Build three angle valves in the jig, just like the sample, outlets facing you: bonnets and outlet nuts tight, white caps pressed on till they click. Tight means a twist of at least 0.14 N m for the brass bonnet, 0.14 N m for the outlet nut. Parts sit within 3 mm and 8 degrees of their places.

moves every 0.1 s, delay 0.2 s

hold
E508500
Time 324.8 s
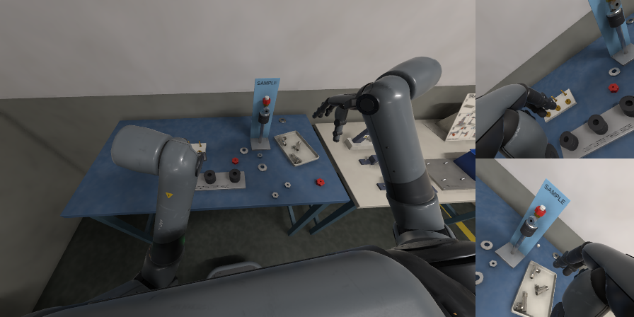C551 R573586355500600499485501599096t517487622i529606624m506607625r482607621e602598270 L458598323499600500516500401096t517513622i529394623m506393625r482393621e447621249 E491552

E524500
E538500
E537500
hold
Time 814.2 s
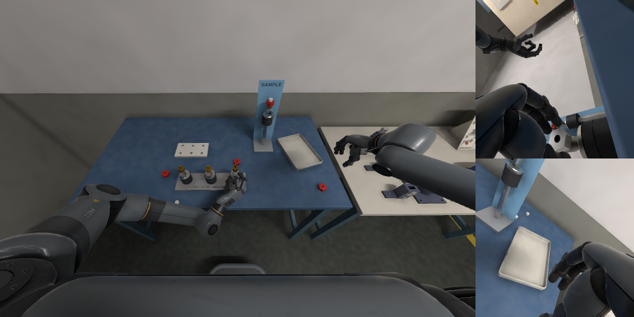C551 R600617347501600500502500600043t516517623i526577624m506576624r487540567e625547238 L495651345500499600408540501033t517478623i526428625m506428624r487460567e412595291 E500552

Li500505500m500503500
L500500500500500503500t501499500i500502500m500501500
L500500500500500523500t501491498i500503499m500504499r500500498
L500500501500500544500t502485496i500505498m500506498r500500497e483475510
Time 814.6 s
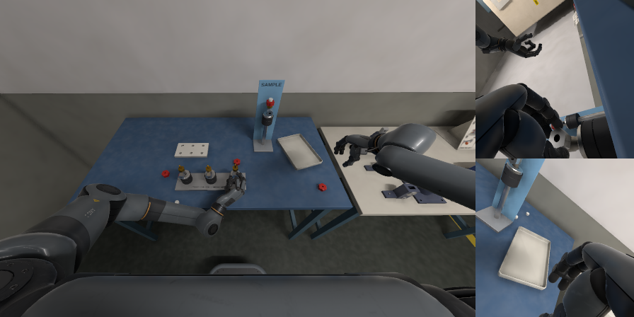C551 R600617347501600500502500600043t516517623i526577624m506576624r487540567e625547238 L495651345500498600408539501023t516473623i525433625m506435624r487460567e412595291 E500552

L500500501500500552500t501483495i499508498m500508497
L500500500500500553500t502481494i499510497m500509496r500500497e492477511
L500500500499500552500t502479493i499512497m500510496r500500497e504478518
L501500501499500552500t503478492i499512496
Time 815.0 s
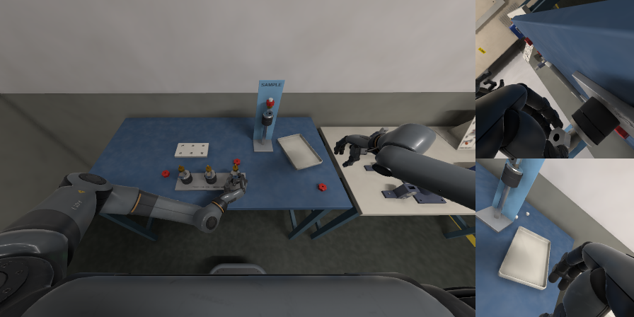C551 R600617347501600500502500600043t516517623i526577624m506576624r487540567e625547238 L495651345500498600403477500019t517470623i525433625m506436624r487460564e406587294 E500552

L500500500500500554500i499513496m500511496r500500497e527484524
L500501500500499555500
L500501501500499555500
L500501501499499556500t503480493i499511497m500509496r500499498e554496518
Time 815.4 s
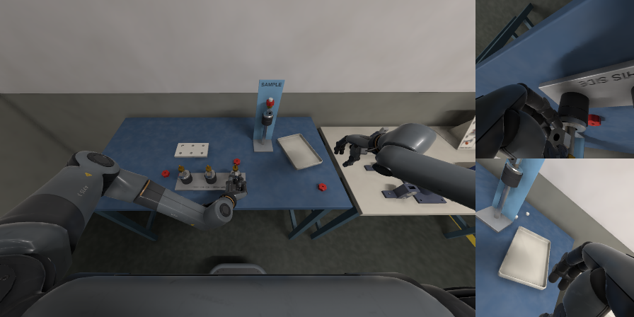C551 R600617347501600500502500600043t516517623i526577624m506576624r487540567e625547238 L495650345502498600449414500018t516469623i525434624m506437624r487460560e412578303 E500552

Re500505499 L501501502500498556500t502481494r500499498
L502500502500498554500t501481494m500507497
L501500501500498537500t499482494i499511497m500505498r500499498
L499499501500499515500t497483495
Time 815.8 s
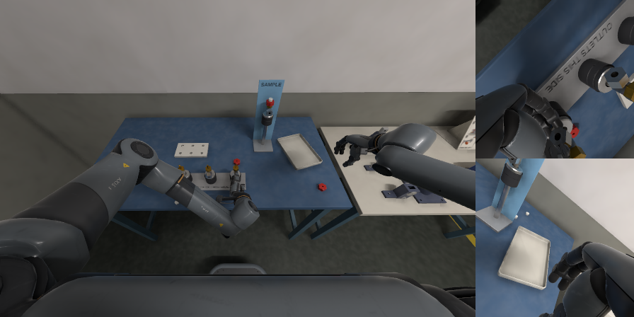C551 R600617347501600500502500600043t516517623i526577624m506576624r487540567e625547238 L496650346503499600529404499018t519470623i525433625m506439623r487459558e434576311 E500552

L498499501500499503500m500504499r500499499
Lr500499500
Lt496484495m500503499
L499499501501499505500
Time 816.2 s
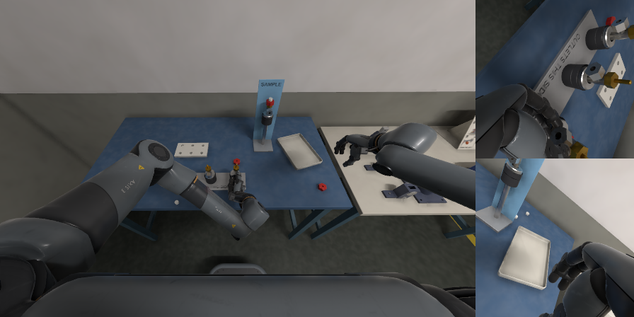C551 R600617347501600500502500600043t516517623i526577624m506576624r487540567e625548238 L496650346502501600550413499018t520470623i525432625m506440623r486458556e443577311 E500552

L499499501501499515500t496485495i499511497
L499499501501499519500m500502499
Lt495485495
L499499500500500503500t501490498i499513497m500503499
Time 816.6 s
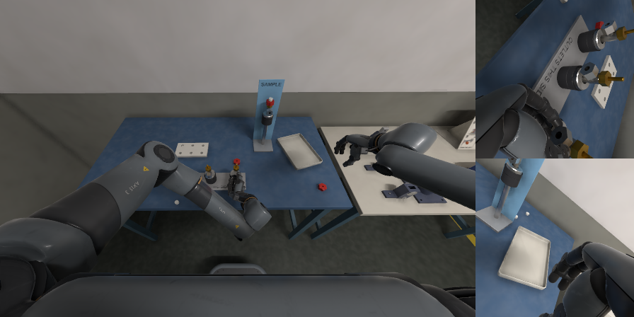C551 R600617347501600500502500600043t516517623i526577624m506576624r487540567e625548238 L496651346502501600561421500018t517470623i526431625m506440623r486457557e446578310 E500552

L499499499t502495499
Lt503495499
Lt502497499i500506498m500500501
Lt500499500i500500499m500498501
L500499499t499500500i500499500m500497501
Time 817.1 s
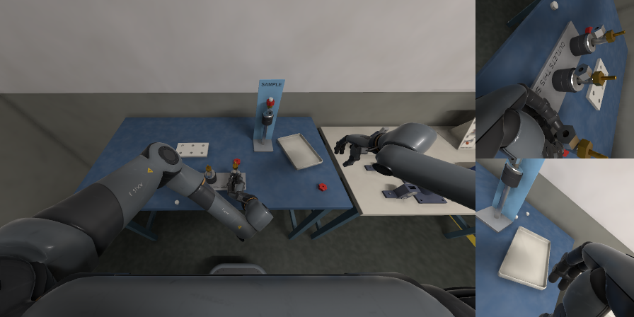C551 R600617347501600500502500600043t516517623i526577624m506576624r487540567e625548238 L496651346502501600565424500008t514464621i525435625m506444622r486457557e449579309 E500552

Lt499501500i500499500m500497500
Lt500502500i500499500m500497500
Lt500503500i500498500m500496500
L500500498t501510501i501492500m500489501r500501503
L500500496t502513501i501490499m500487501r500502506
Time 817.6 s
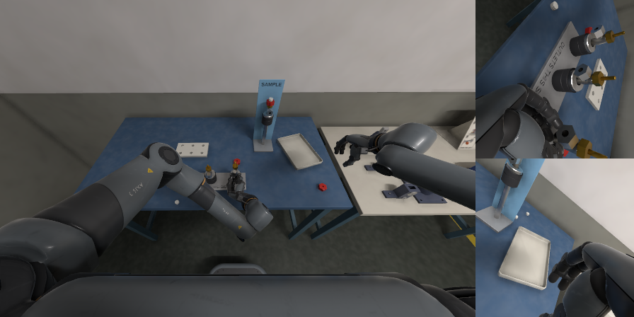C551 R600617347501600500502500600043t516517623i526577624m506576624r487540567e625548238 L496650346501501600565424499013t513465622i525431625m506440623r486457557e449579310 E500552

L500500494t503512501i501491499m500489501r500503507
L499500491t503508501i500496500m500493501r500501506
L499500489i500501500m500497501r500500504
L500500489i500505501r500500503
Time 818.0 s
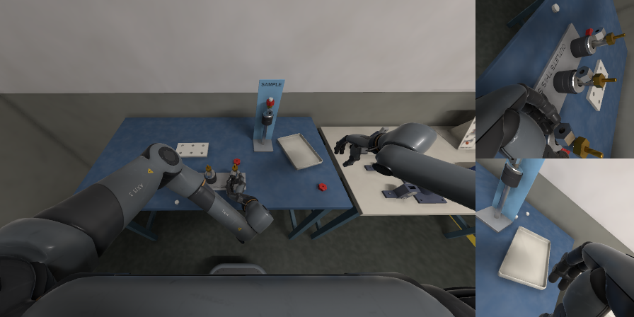C551 R600617347501600500502500600043t516517623i526577624m506576624r487540567e625548238 L496650344501500600565424499037t515478623i526421624m506427624r487460563e449579309 E500552

L500500491
L500500495i500503500
hold
hold
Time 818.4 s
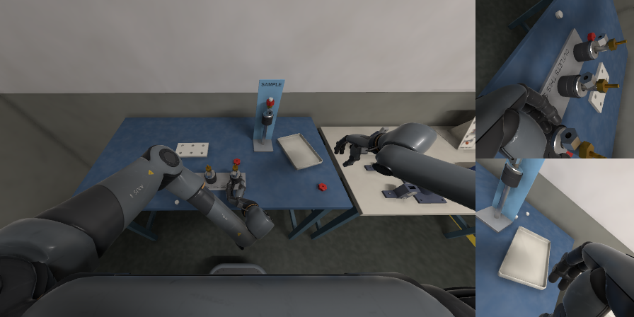C551 R600617347501600500502500600043t516517623i526577624m506576624r487540567e625548238 L496650339501501600565424499039t517481623i526425625m506425625r487460566e449580309 E500552

L494500502499507487500
L489500504498514473500
L487499505496516467500
L487500505496516469500e454472504
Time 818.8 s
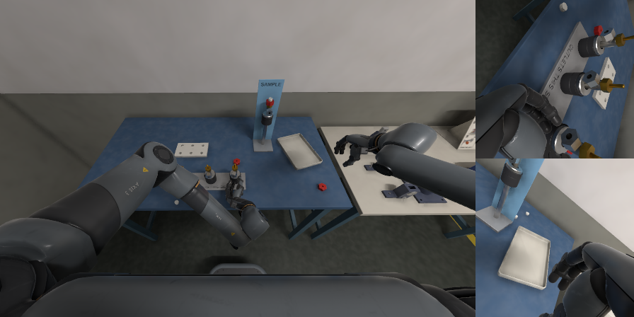C551 R600617347501600500502500600043t516517623i526577624m506576624r487540567e625548238 L494650340509501600555416496039t517481623i526426625m506425625r487460567e445579310 E500552

L493499506497511482500
L500500508499504494500
L504500509500501499500
L504500508
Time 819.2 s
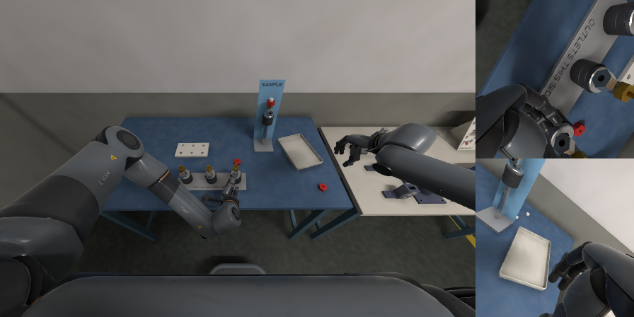C551 R600616347501600500502500600043t516517623i526577624m506576624r487540567e626548238 L492650342526500596521403494039t517481623i526426625m506425625r487460567e429568312 E500552

L501499506
L499499504
L500500504
Lm500498501
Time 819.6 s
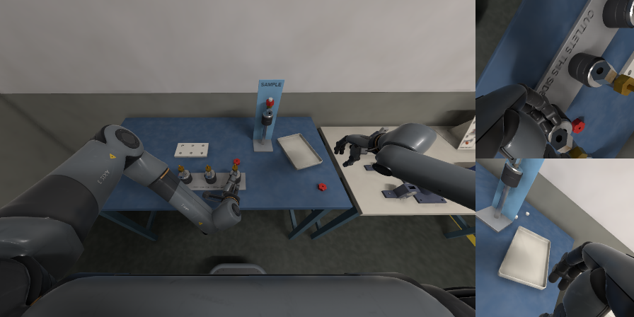C551 R600617347501600500502500600043t516517623i526577624m506576624r487540567e625548238 L493650345527500596521402494038t517481623i526426625m506427624r487460567e428568313 E500552

Lm500497501
Lm500496501
Lt500498500i500502500m500500501
Lt500492500i499508500m500506501
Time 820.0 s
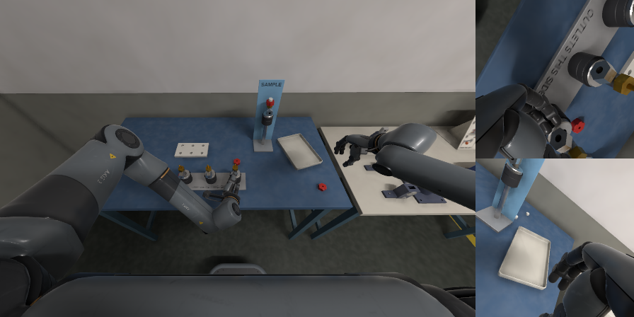C551 R600617347501600500502500600043t516517623i526577624m506576624r487540567e625548238 L493650345527500596521402494038t517481623i526426625m506428624r487460567e428568313 E500552

Lt500494500i499506500m500504501
L500500502t501495499i500502499m500501500r500500499
Lt501489498i500505499m500503499r500500497
Lt502483496i499508498m500506498
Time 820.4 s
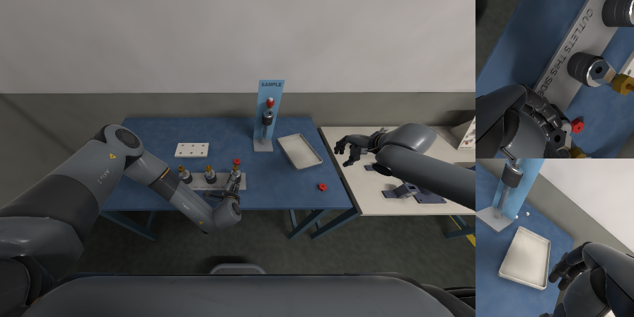C551 R600617347501600500502500600043t516517623i526577624m506576624r487540567e625548238 L493650346527500596521402494026t517475623i525432625m506434624r487460567e428567313 E500552

Lt501487497i499507499m500505499r500500497
Lt501490498i500505499r500500497
Lt500492498m500501500r500500497
Lt501491498m500502500r500500497
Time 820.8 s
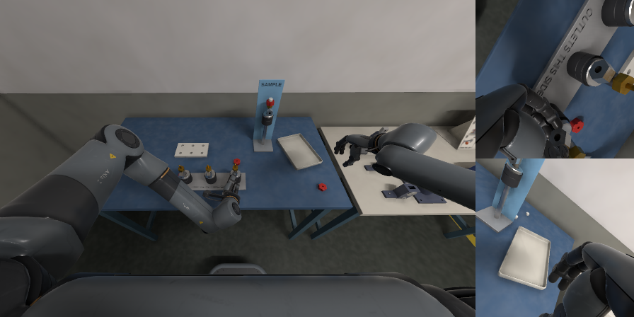C551 R600617347501600500502500600043t516517623i526577624m506576624r487540567e625548238 L493650346527499596521402493020t517470623i525433624m506436623r487460563e428567313 E500552

Lr500500497
Lt501489497i500506499m500503499
Lt501487496i499507498m500504498r500499498
Lt501486496i499508498r500499498
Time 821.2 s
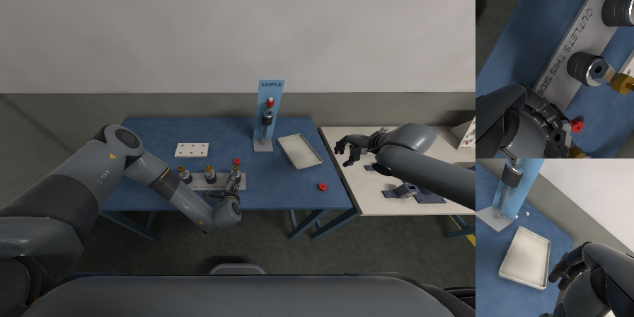C551 R600617347501600500502500600043t516517623i526577624m506576624r487540567e625548238 L493650346527499596521402493020t517471623i525433624m506436624r487460559e428567313 E500552

L500500501500499500500t501484496i499510498m500506499
L502500500499496500500t501487496i499508498m500504499r500499499
L504500500499493500500t501485496i499509498m500505499
L506500500499492500500t501484495r500498499
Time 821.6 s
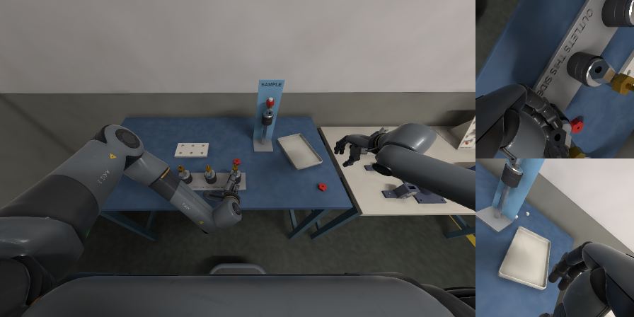C551 R600617347501600500502500600043t516517623i526577624m506576624r487540567e625548238 L493650346526500597521402494019t517470623i525433624m506437623r487459557e428568313 E500552

L506500500499492500500
L506501500500491500500
L506501500501491500500
L506501500501492500500
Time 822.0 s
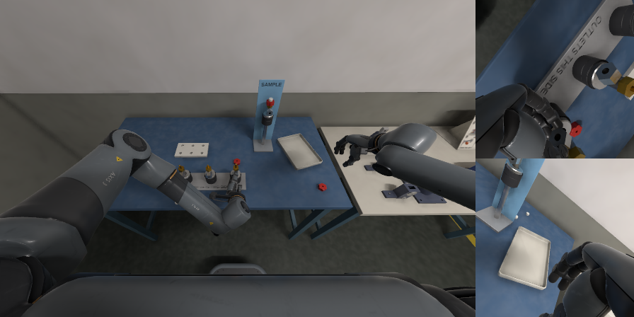C551 R600617347501600500502500600043t516517623i526577624m506576624r487540567e625548238 L495650346514501599521402498018t517470623i525433624m506437624r486457556e431571312 E500552

L505501501501492500500
L503501501
hold
hold
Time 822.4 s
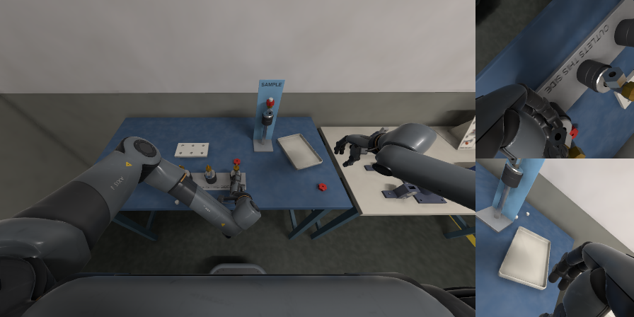C551 R600617347501600500502500600043t516517623i526577624m506576624r487540567e625548238 L496650345501499600522402499017t517470623i525433625m506438623r486457556e436575311 E500552

L501500500t501492498i500505499m500501499
Lt501500500i500501500m500500501
Lt500501500i500499500m500499500
L501500500t500502500i500498500m500498500
Lt499502500i500498500m500497500
Lt500502500i500497500m500497500
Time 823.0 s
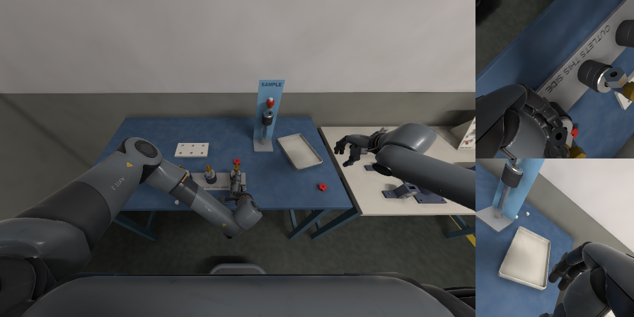C551 R600617347501600500502500600043t516517623i526577624m506576624r487540567e625548238 L497650345501499600522402499020t517471623i525432625m506438624r486457556e436576311 E500552

L500500497t500507500i501493499m500491500r500502504
L500500495t500508501i501492500m500491501r500501505
L500500492r500501505
L500500490i500499500r500501506
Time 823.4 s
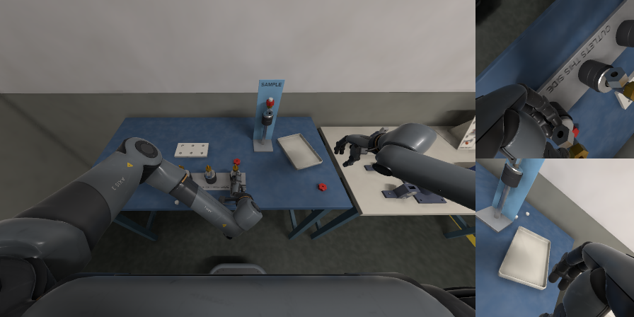C551 R600617347501600500502500600043t516517623i526577624m506576624r487540567e625548238 L497650344501499600522402499030t517476623i526427624m506431624r487458558e436576311 E500552

L500500488i500502500m500498500
L500500489r500501504
L500500493
hold
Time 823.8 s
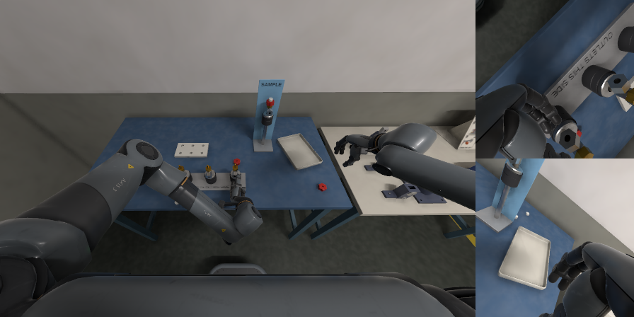C551 R600617347501600500502500600043t516517623i526577624m506576624r487540567e625548238 L497650340501499600522402499039t517481624i526424625m506426624r487459565e436577310 E500552

Lr500500501
hold
L499500501
L494500504499504500500
L490500507499508500500
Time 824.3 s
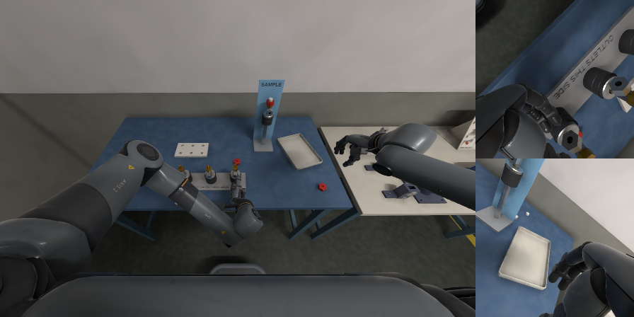C551 R600617347501600500502500600043t516517623i526577624m506576624r487540567e625548238 L497650339501499600522402499039t517481624i526425625m506425624r487459567e437577310 E500552

L492500510500506500500
L498500511
L501500510
L501500507
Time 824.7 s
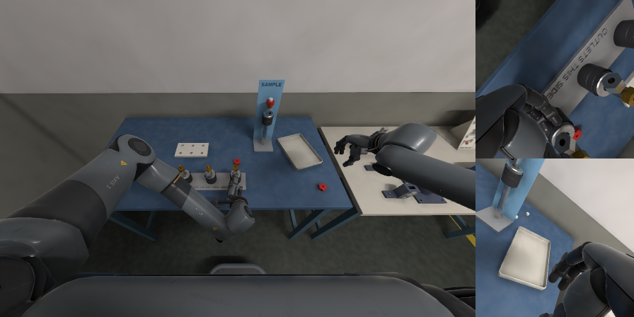C551 R600617347501600500502500600043t516517623i526577624m506576624r487540567e626548238 L494650342509500600522402498039t517481624i526425625m506425624r487459567e433574311 E500552

L500499505
L500499505
Lm500499501
hold
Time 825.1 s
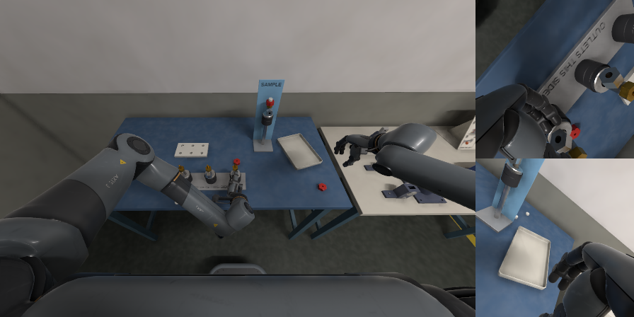C551 R600617347501600500502500600043t516517623i526577624m506576624r487540567e625548238 L495650345509500600522402498038t517481624i526425625m506427624r487459567e432573312 E500552

Lm500497502
hold
Lt500496500i500503500m500500501
Lt500491500i499508500m500507501
Lt500494499i499506500m500504500
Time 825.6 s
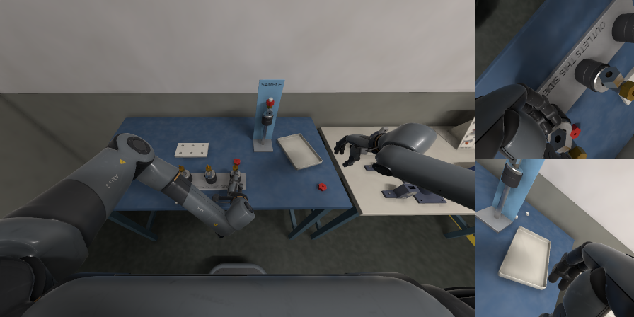C551 R600617347501600500502500600043t516517623i526577624m506576624r487540567e625548238 L495650345509500600522402498038t517481624i526425625m506428624r487459567e433573312 E500552

Lt501494499i500503500m500502500r500500499
Lt501488497i500505499m500504499r500500497
Lt502483495i499508498m500507498
Lt501483495r500500497
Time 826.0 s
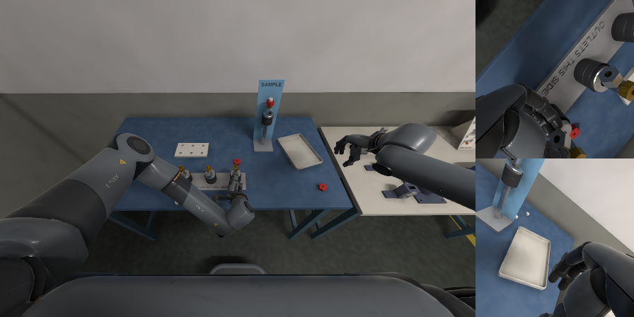C551 R600617347501600500502500600043t516517623i526577624m506576624r487540567e625548238 L495650345509500600522402498024t517473623i525432625m506433624r487459566e433573312 E500552

Li499508498m500507498r500500497
Lr500500497
Lr500500497
Lr500500497
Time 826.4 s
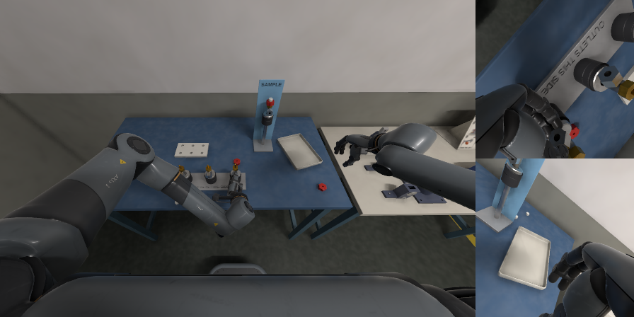C551 R600617347501600500502500600043t516517623i526577624m506576624r487540567e625548238 L495650346509500600522402498019t517470623i525433624m506436624r487459562e433573312 E500552

hold
Lr500499497
L502500501500498500500
L505500500500496500500
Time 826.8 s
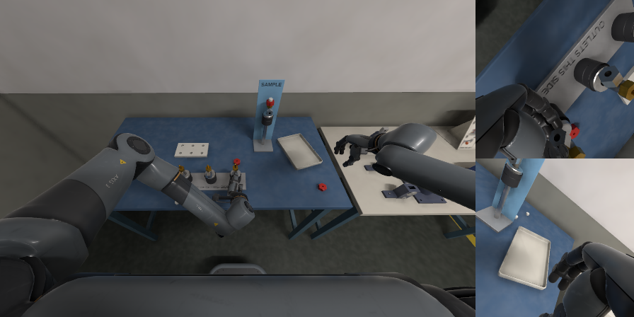C551 R600617347501600500502500600043t516517623i526577624m506576624r487540567e625548238 L495650345509500600522402498019t517470623i525433624m506436624r487459559e433573312 E500552

L507501500500494500500r500499499
L507501501500494500500
hold
hold
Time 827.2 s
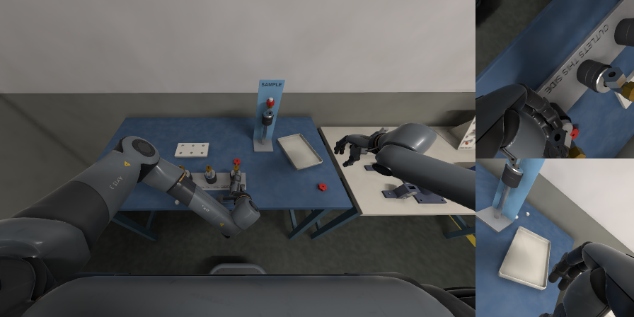C551 R600617347501600500502500600043t516517623i526577624m506576624r487540567e626548238 L496650345502500600522402500018t517470623i525433624m506437623r487458557e435575311 E500552

hold
L502500501t501492498i500504499m500501499
Lt500499500i500500501m500500501
Lt500501500i500499500m500499500
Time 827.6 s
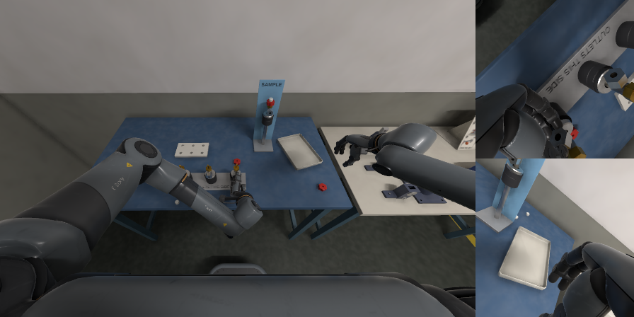C551 R600617347501600500502500600043t516517623i526577624m506576624r487540567e626548238 L497650345500500600522402500018t517470623i525433624m506438623r486458557e436576311 E500552

Lt500502500i500498500m500498500
Li500498499m500498499
L501500501t500502500i500497500m500497500
L500500498t500507500i501492500m500491501r500501504e503498501
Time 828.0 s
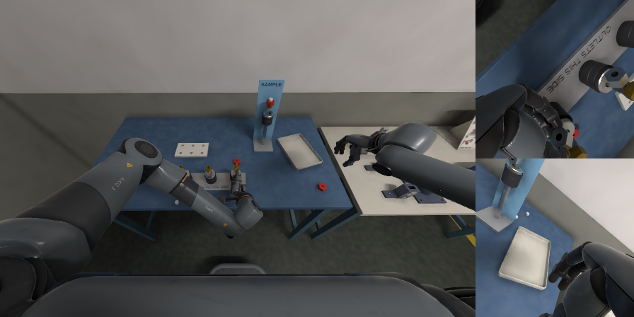C551 R600617347501600500502500600043t516517623i526577624m506576624r487540567e625548238 L497650345501500600522402500022t517472623i525432624m506436623r486458557e436576311 E500552

L500500495i501491500m500491501r500502506
L500500492t500506501i501495501r500502508
L500500489i500500501m500497500
L500500488r500500504
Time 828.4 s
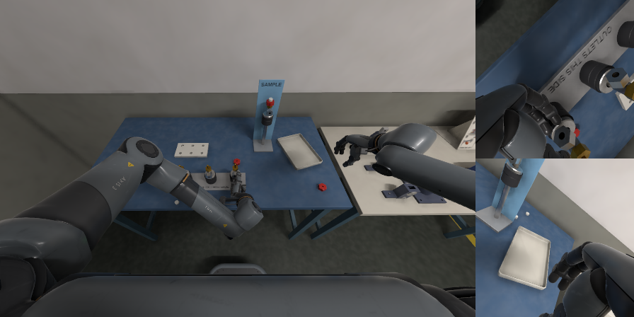C551 R600617347501600500502500600043t516517623i526577624m506576624r487540567e625548238 L497650344501500600522402500036t517478623i526424624m506428624r487459561e437576311 E500552

L500500489t500501500i500502500
Lm500499501
L500500498r500500501
hold
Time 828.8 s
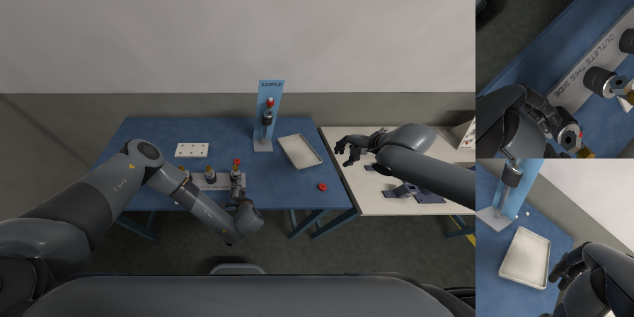C551 R600617347501600500502500600043t516517623i526577624m506576624r487540567e625548238 L497650339501500600522402500039t517481624i526425625m506426624r487460566e437577311 E500552

hold
L498500500500500519500
L497499501500500538500
L498498502500500545500
L499499503499500546500
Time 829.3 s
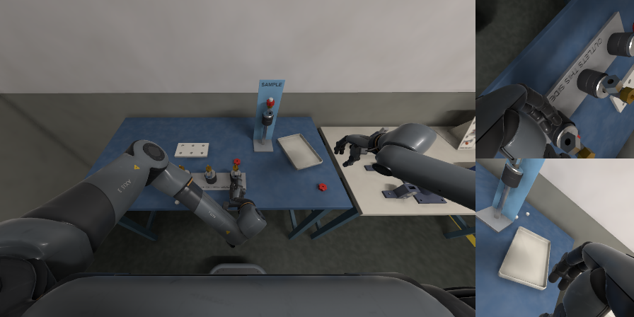C551 R600617347501600500502500600043t516517623i526577624m506576624r487540567e626548238 L497651339501500600540408500039t517481624i526425625m506425625r487460567e441577310 E500552

L499499504499499545500
L498499506500499541500
L498499507500500530500e526504490
L499500508500500519500e519499494
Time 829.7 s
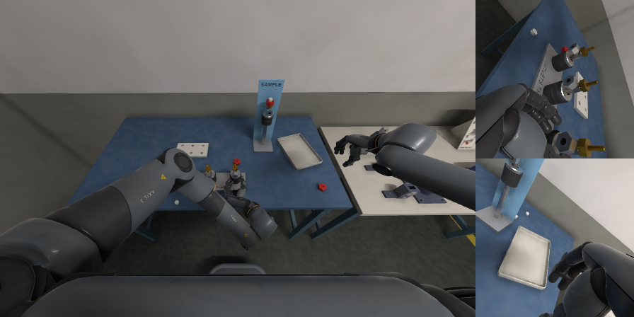C551 R600617347501600500502500600043t516517623i526577624m506576624r487540567e625548238 L496650341500501600589454500039t517481624i526425625m506425625r487460567e457581307 E500552

L500500508500500509500e509500497
L500500506e499503499
L500500505e495504500
L499500503e496504500
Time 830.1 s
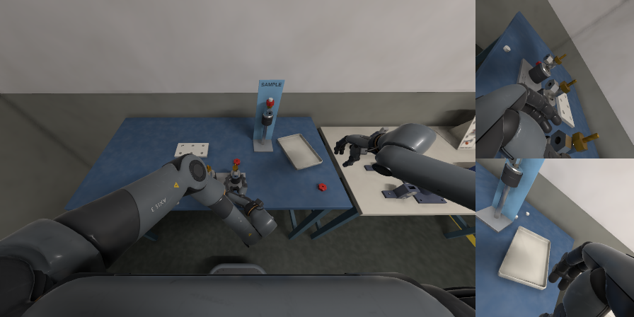C551 R600617347501600500502500600043t516517623i526577624m506576624r487540567e625548238 L495650344500501600597477500039t517481624i526425625m506425625r487460567e465582304 E500552

L499500501500500500500e498502500
Le499501499
L501500500
hold
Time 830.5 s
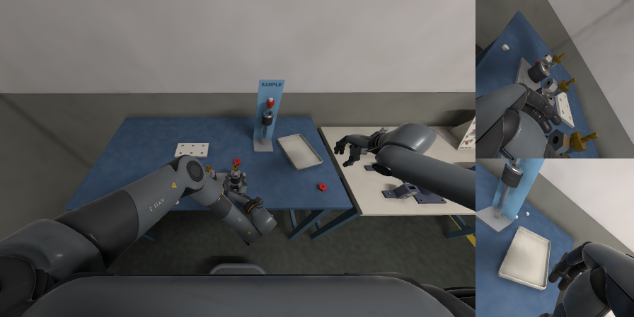C551 R600617347501600500502500600043t516517623i526577624m506576624r487540567e625548238 L495650345500501600597477500039t517481624i526425625m506425625r487460567e464583304 E500552

Lt500497500i500504500m500504500
Lt500491500i499509500m500509500
L499500500t500488500i499513500m500513500
Lt500489500i499507500m500506500
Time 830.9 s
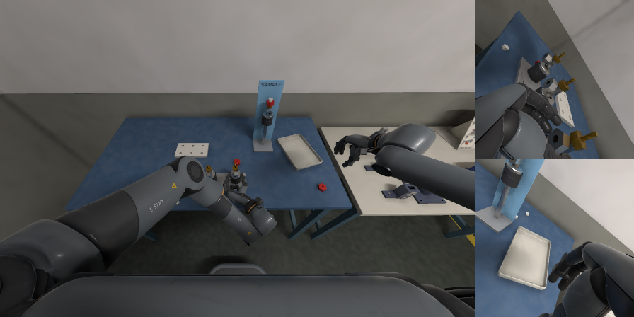C551 R600617347501600500502500600043t516517623i526577624m506576624r487540567e625548238 L496651345500501600597477500036t517480624i526427625m506427625r487460567e463584304 E500552

Lt500499500i499506499m500503499
Lt501489497i499507498m500506497r500500499
Lt503477492i499513496m500512495r500500497
Lt504470489i499514495m500514494
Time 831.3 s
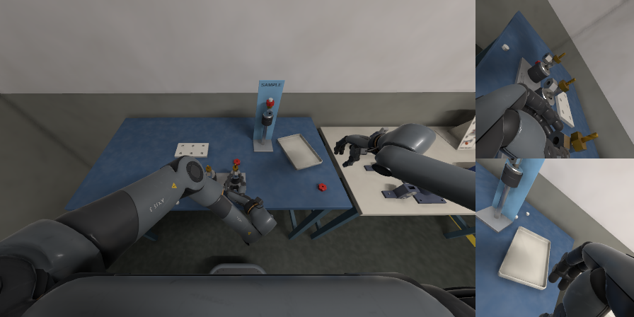C551 R600617347501600500502500600043t516517623i526577624m506576624r487540567e625548238 L495651345500501600597477500023t516474624i525435625m506434625r487460567e463584304 E500552

L500500500500500501500t503472489r500500497
L501500500500500506500t503471489i499517494m500516493r500500497e509498498
L502501501500500511500m500516494r500500497e518497495
L503501502499500513500t503473490i499516495r500500497e521496494
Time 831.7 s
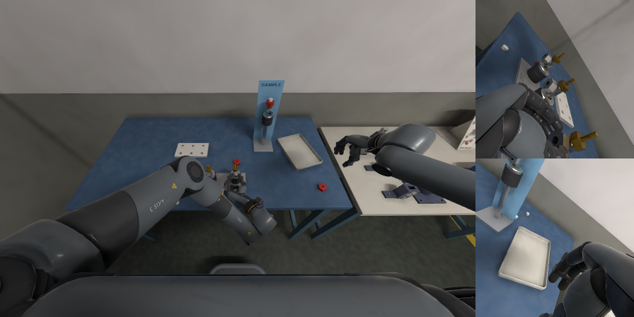C551 R600617347501600500502500600043t516517623i526577624m506576624r487540567e625548238 L495651345500501600598479500019t517471623i525436625m506435625r487460563e463584304 E500552

L503501502499500513500e520496493
L502501502499500512500t502475491i499514496m500515494r500499497e517498493
L501501502500500509500t502476491m500514494
L500501502500500505500t501477492i499513496m500513495r500499498e507500496
